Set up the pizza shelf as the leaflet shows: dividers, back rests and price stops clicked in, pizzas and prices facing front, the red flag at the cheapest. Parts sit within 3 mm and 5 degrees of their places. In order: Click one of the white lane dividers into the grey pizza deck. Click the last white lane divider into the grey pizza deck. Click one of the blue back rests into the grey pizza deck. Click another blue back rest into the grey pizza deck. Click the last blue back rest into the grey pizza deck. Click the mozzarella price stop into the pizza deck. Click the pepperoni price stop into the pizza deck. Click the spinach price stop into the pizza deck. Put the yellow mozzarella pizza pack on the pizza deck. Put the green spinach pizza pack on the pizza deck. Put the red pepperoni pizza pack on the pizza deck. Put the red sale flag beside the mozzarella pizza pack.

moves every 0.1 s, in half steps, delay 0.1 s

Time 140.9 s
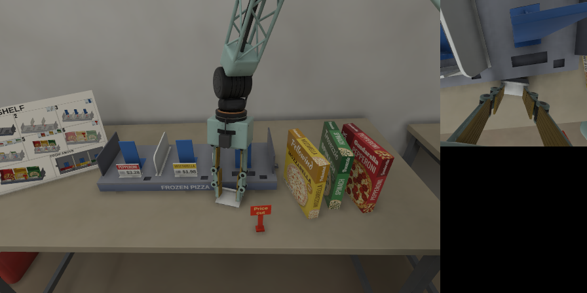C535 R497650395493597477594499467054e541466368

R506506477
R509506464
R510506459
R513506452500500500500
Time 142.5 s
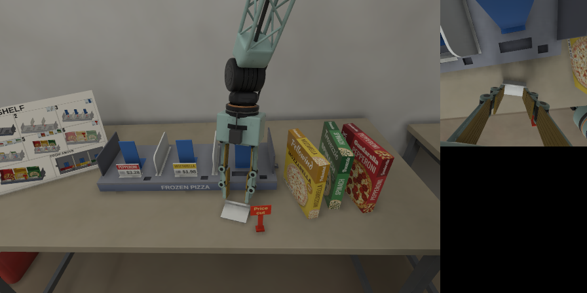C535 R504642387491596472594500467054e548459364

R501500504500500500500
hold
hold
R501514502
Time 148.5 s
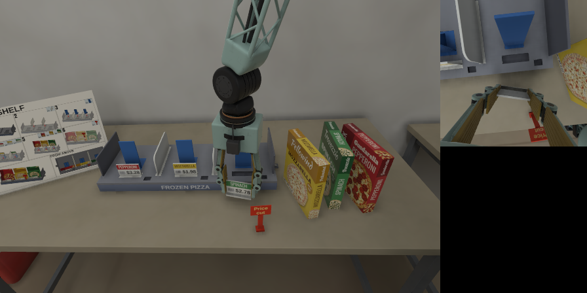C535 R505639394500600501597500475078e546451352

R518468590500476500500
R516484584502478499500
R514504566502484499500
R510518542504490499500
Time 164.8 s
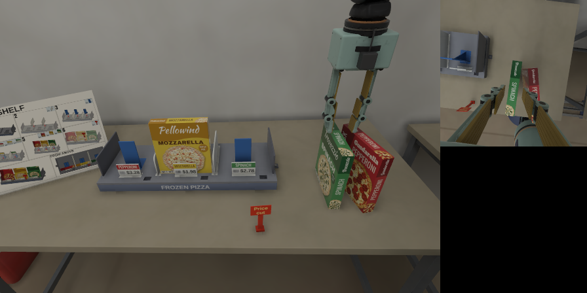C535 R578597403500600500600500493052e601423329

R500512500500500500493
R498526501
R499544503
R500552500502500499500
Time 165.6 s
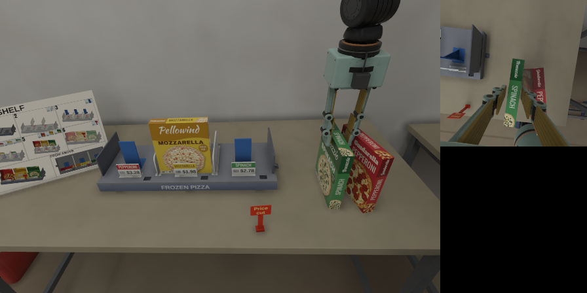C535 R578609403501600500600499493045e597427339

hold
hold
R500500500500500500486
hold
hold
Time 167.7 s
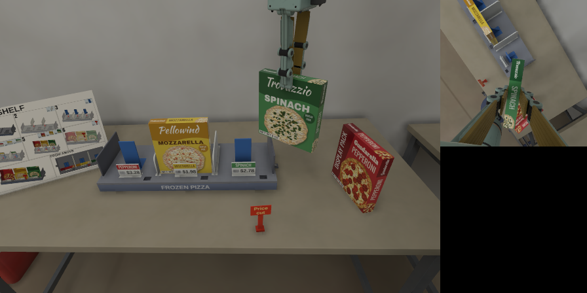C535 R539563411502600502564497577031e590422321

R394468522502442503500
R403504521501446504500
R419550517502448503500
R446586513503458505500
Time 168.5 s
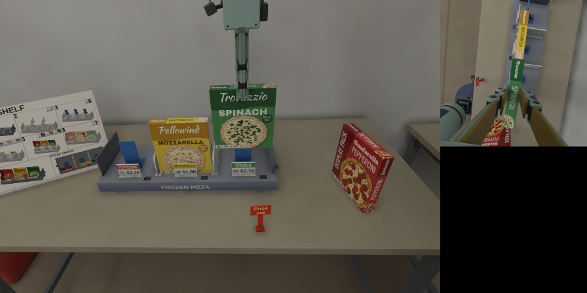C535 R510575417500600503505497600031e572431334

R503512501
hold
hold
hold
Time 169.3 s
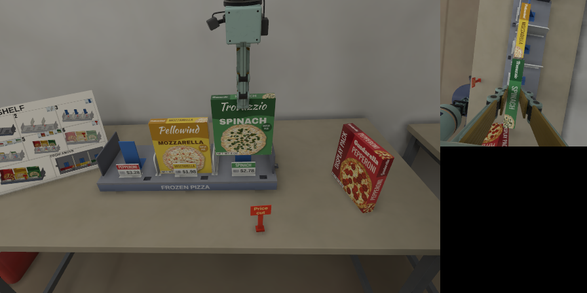C535 R510582419499600503505497600031e570433338

R499548503500500500500
R501556502
R499558503497500499500
R499550503
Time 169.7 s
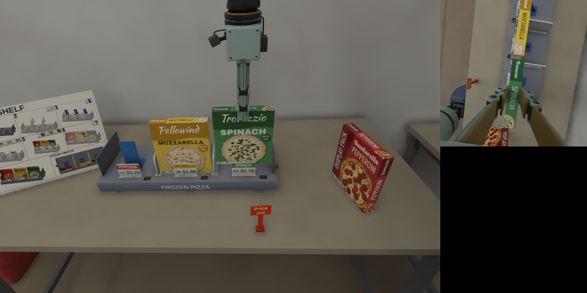C535 R510594420500600502505498600031e566437343

R499534503497500499500
R502522499
hold
hold
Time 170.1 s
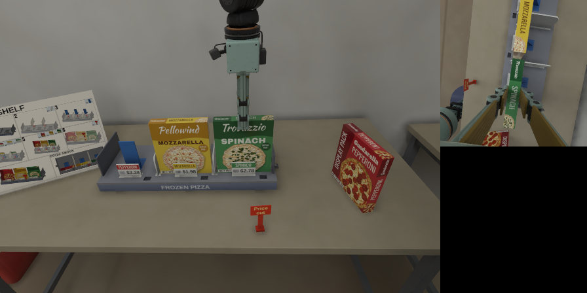C535 R510599420500600501505499600031e564439346

R499500498
hold
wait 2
R500500500500500500520
hold
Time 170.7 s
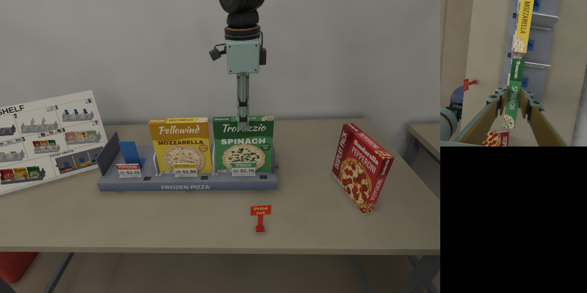C535 R510600420500600501505499600031e564439346

hold
hold
hold
hold
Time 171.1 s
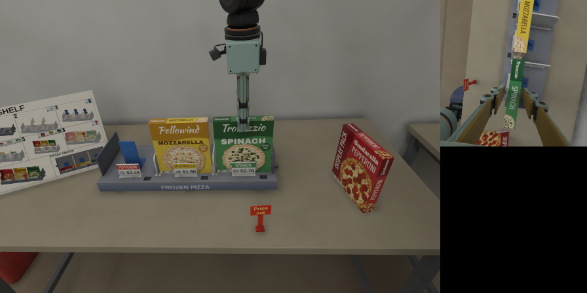C535 R510600420500600501505499600051e564439346

hold
hold
hold
R500486500500500500504
R503468501
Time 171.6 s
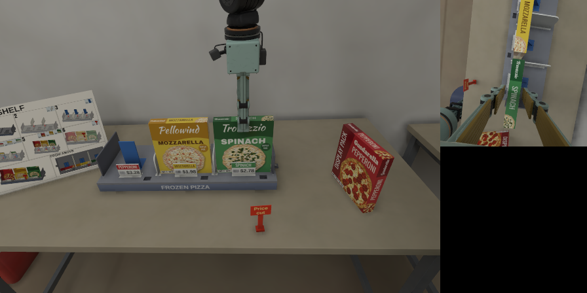C535 R510599420500600501505499600051e565439346

R515440497500502500500
R529424492500506500500
R560432485498518501500
R586458480498532501500
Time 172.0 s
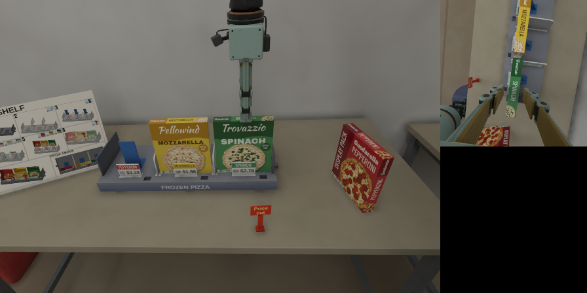C535 R513588419500600502507498600055e570434340

R605490476497546499500
R609510471499556498500
R610522473499558498500
R612524472498558497500
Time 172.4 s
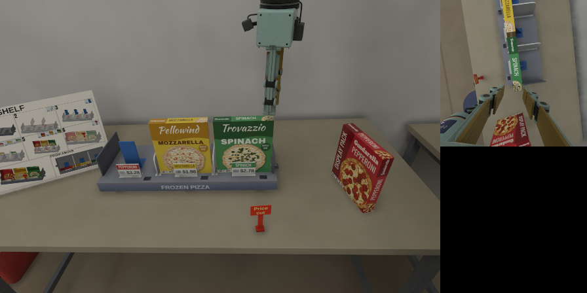C535 R533584414498600502537499593055e583427333

R611522474498558497500
R611524474498558497500
R612524472498558497500
R612524472498558497500
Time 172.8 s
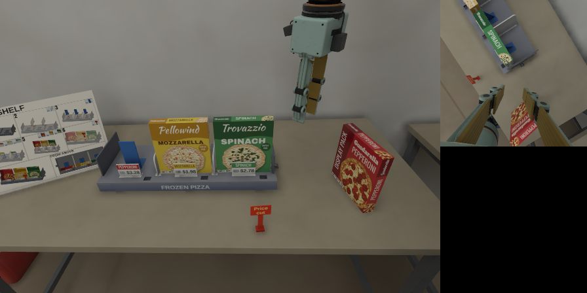C535 R560589408498600501575501566055e596423328

R610524473498558497500
R610522473499558496500
R604522474498548494500
R595520476498536494500
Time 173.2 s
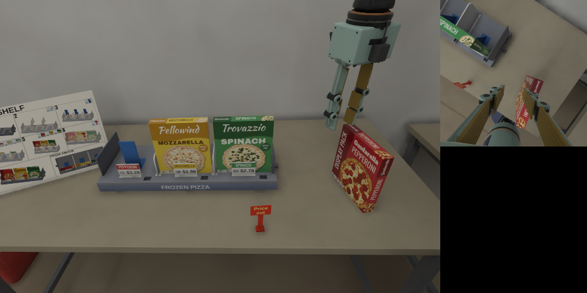C535 R583594402497600501596502529055e605421325

R571516483498522494500
R545510488
R521506495
hold
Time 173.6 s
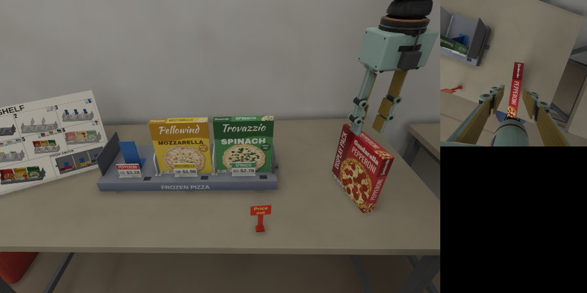C535 R596597399498600501599502516055e609421324

hold
hold
R500510500
R500520500
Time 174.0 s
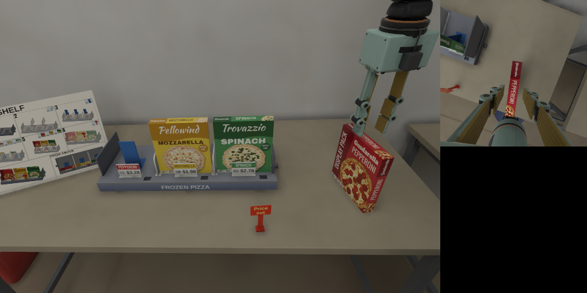C535 R596597399500600501599500516055e608421325

R498538501
R497552499499500498500
R500558500
R500550500
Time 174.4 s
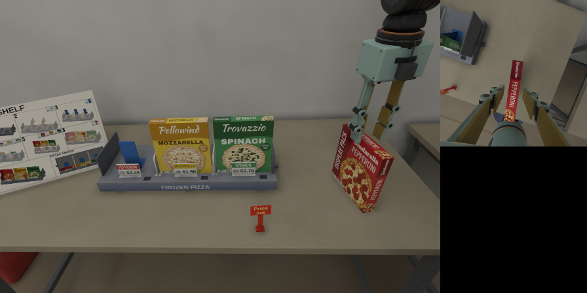C535 R596605399501600500599499516055e607423332

R502534499
R500524500
hold
hold
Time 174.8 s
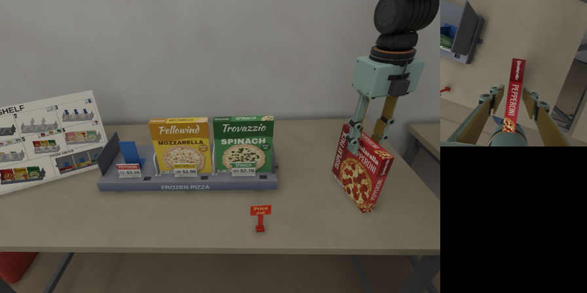C535 R596613399501600500599499516055e606427340

hold
hold
R500500500500500500475
hold
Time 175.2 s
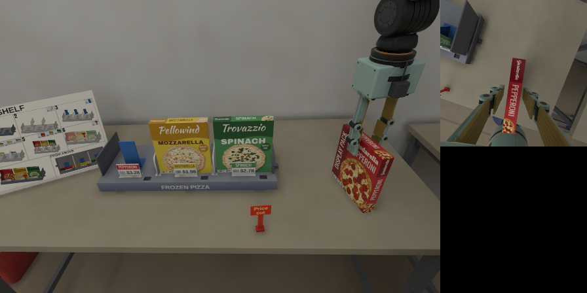C535 R596613399501600500599499516055e606427340

hold
hold
hold
R500500500500500500497
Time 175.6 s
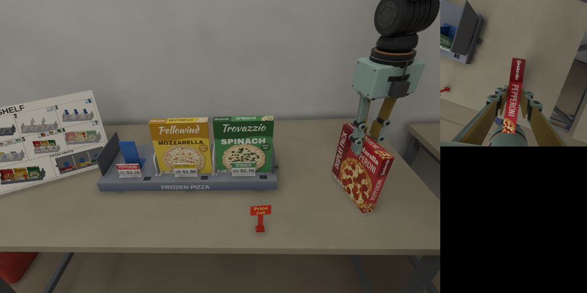C535 R596613399501600500599499516031e606427340

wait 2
R500498500500500500496
R500488500500500500508
R500470500
R497440499
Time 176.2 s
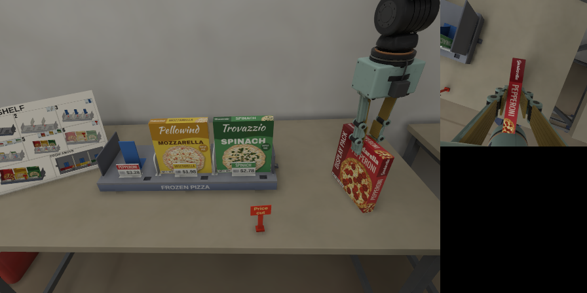C535 R596612399501600500599499516031e606426337

R492414498500498500500
R478398496500496500500
R464398493500494500500
R443408488500490500500
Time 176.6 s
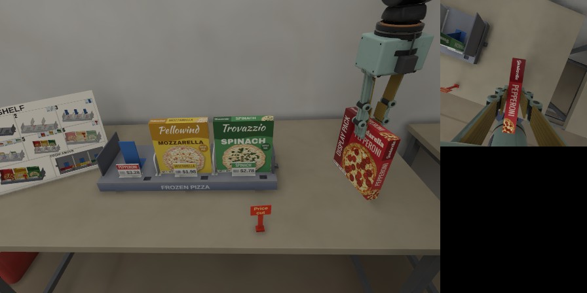C535 R594596398501600500598499518031e608421324

R424422485500486500500
R406444480499482503500
R396464479498480504500
R390480478498480504500
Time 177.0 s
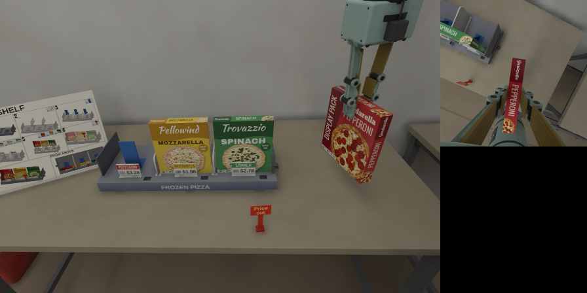C535 R576579394503600501596497529031e604417309

R388490478498480504500
R388496475498480504500
R388496475499478506500
R388496475499478506500
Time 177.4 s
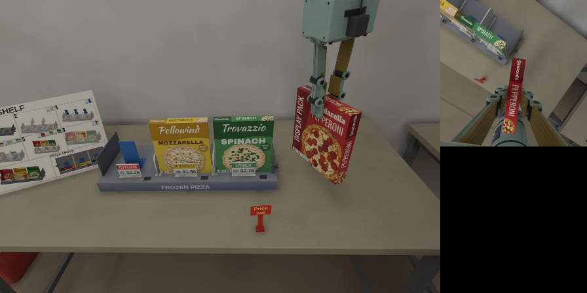C535 R556576390504600501591496541031e598418309

R388496475499480506500
R386496476498480504500
R386498476498480504500
R386498476498478504500
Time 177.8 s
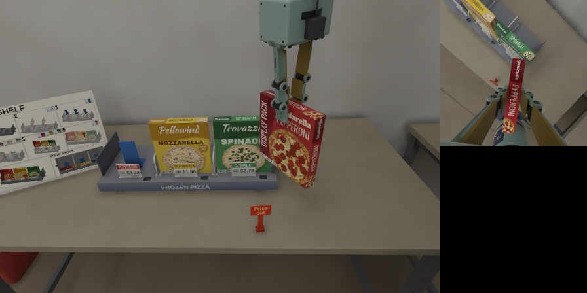C535 R533575385504600502584496554031e589419310

R387496474499478506500
R385496475499480506500
R386496476499480506500
R386498476498478504500
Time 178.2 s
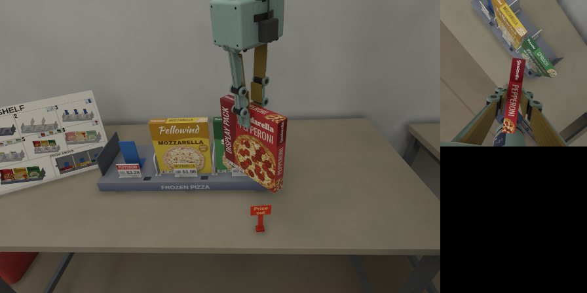C535 R506574379503600502574496567031e574423313

R386496476498478504500
R386498476499480503500
R386498476501480504500
R386498476501480504500
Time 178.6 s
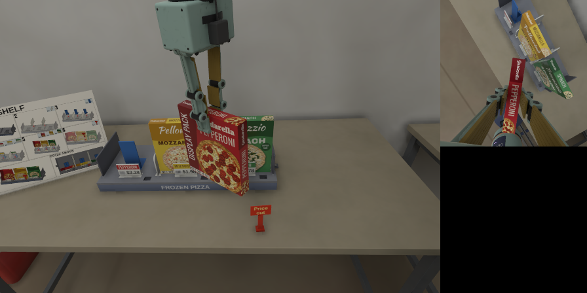C535 R483573374504600502562496578031e560428314

R386496476499478506500
R386496476499478506500
R388498475501480504500
R388498475499480503500
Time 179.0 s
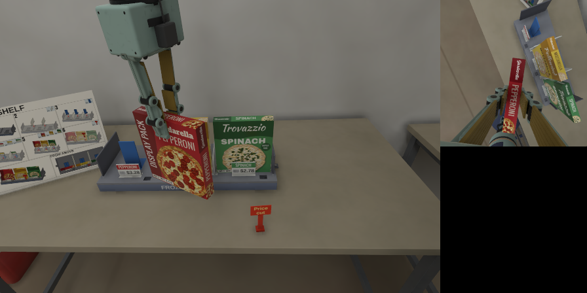C535 R459572370503600502550496587031e546435315

R386498476499478503500
R386498479501478504500
R387498481501480504500
R386500493501480504500
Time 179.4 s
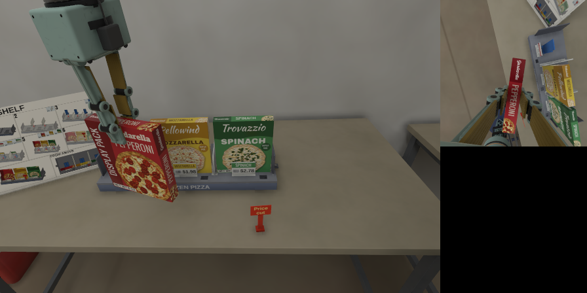C535 R436571365503600503536496593031e530444315

R389504511501480504500
R401510539501480504500
R418516568501480504500
R447522595500480507500
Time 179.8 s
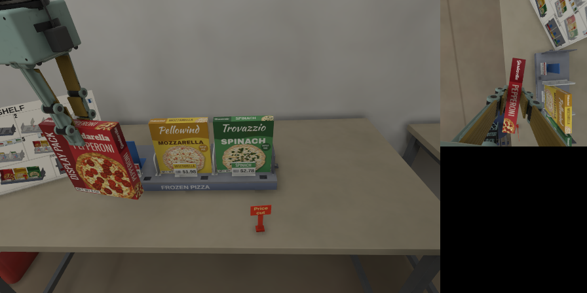C535 R414572369503600503522496598031e514459322

R470524608502482506500
R491522613502484506500
R498524613502486503500
R505524613504490502500
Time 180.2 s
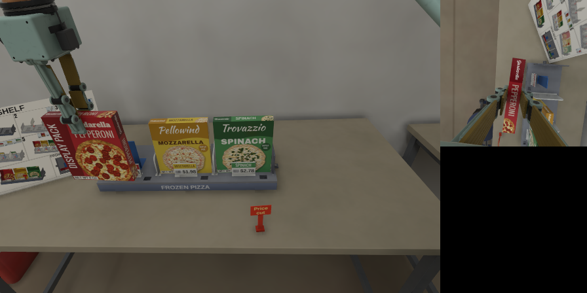C535 R408576391501600502509498600031e509470335

R505524613504494502500
R506522608
R505520596
R504516573
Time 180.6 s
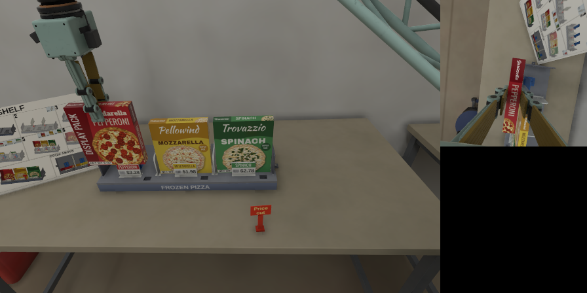C535 R409580411500600502505498600031e507478346

R502510545
R502504520
hold
hold
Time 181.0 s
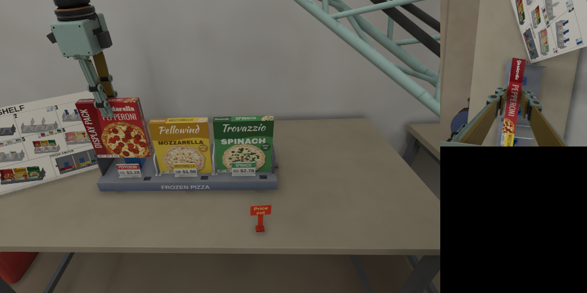C535 R410583422500600503505497600031e506485352

hold
R500506507
R503514515
R503528515
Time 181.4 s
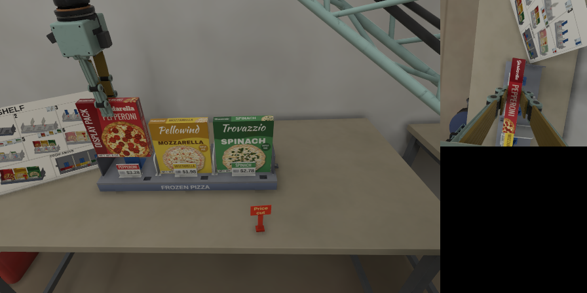C535 R410584423500600504505496600031e506485353

R500536507
R498548501
R500556500
R500556500499500498500
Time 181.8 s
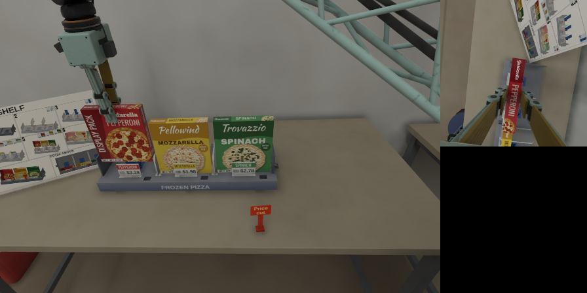C535 R410593424500600504505497600031e505488354

R500550500497498499500
R498536501
R500520500
R500506500
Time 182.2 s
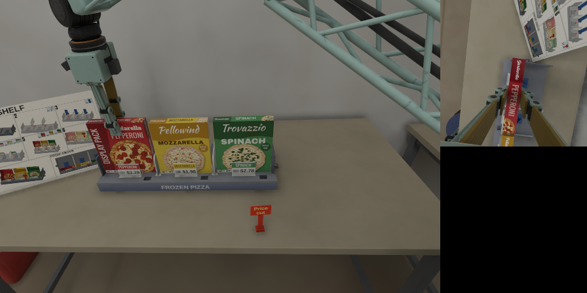C535 R410602425500600502504498600031e504492356

hold
hold
R500500500499500498520
hold
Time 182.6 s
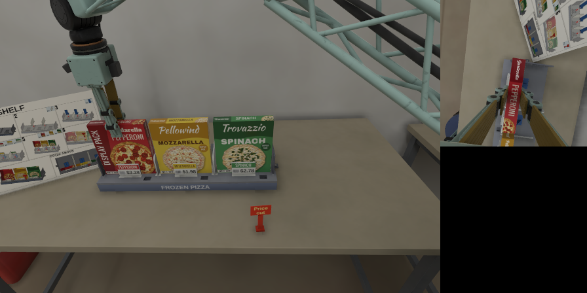C535 R410603425500600502504498600031e503492356

hold
hold
hold
hold
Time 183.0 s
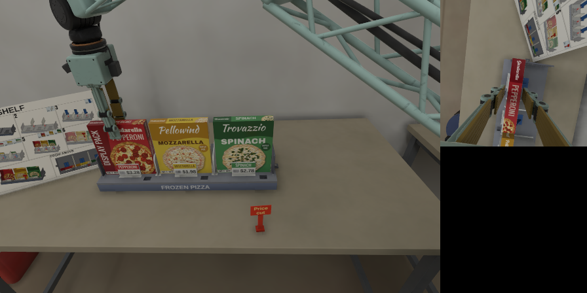C535 R410603425501600502504498600051e503492356

hold
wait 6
R500488500500500500522
R502470499
R503442498500502500500
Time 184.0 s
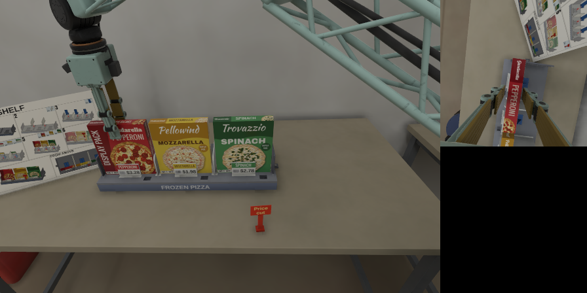C535 R410602425501600502504498600051e503492356

R508422497500506500500
R519406489500512500500
R535406481498520501500
R559430466498528501500
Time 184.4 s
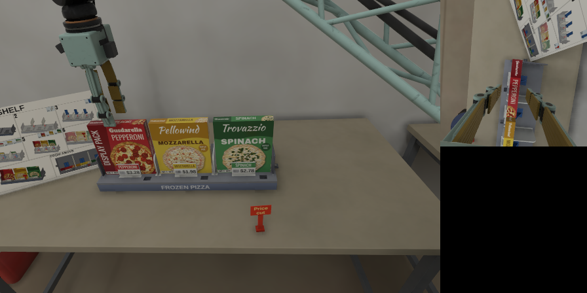C535 R412587424500600502509498600073e507485354

R579464455499532498500
R590496448499536498500
R590518448499536498500
R591536449496536498500
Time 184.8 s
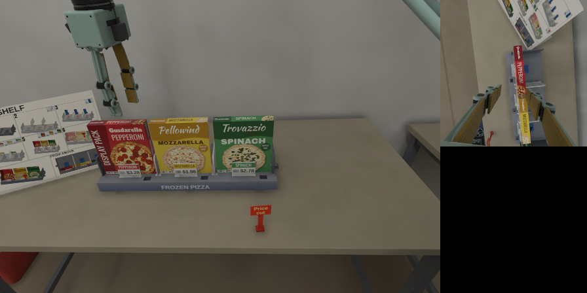C535 R427578415499600503531498595073e520465345

R587540450496536498500
R586544453496538498500
R587542450498536497500
R587544450498536497500
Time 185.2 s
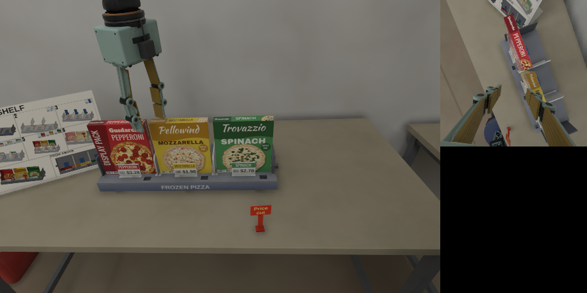C535 R448588403499600502559499581073e535450337

R587542450498536497500
R587544450498536497500
R585542451496536498500
R585542451497536499500
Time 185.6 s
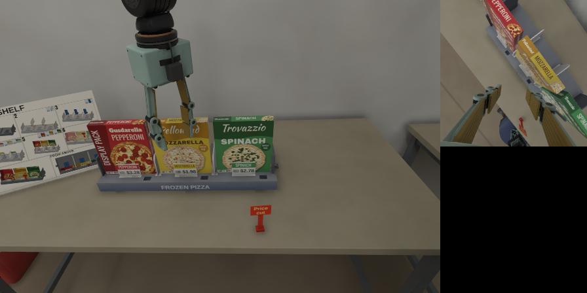C535 R464596393499600502576499565073e542444333

R588542451498536497500
R587544450498536497500
R585544451498538497500
R585542451499536498500
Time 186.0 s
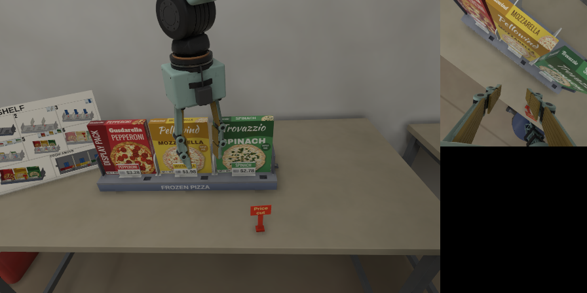C535 R483606383499600502591500542073e549438329

R587542450499536498500
R587544450498534497500
R585542451498530497500
R580540454498522497500
